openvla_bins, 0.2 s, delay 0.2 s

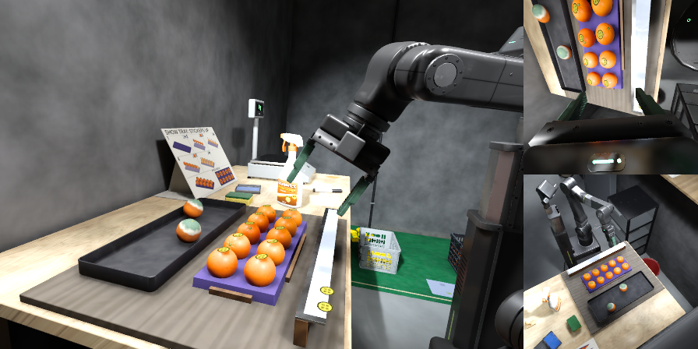R 96 30 486, -49 82 30, 82 55 -15, 90. Base. Camera 319, 5 -98 -19

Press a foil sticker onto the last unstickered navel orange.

done
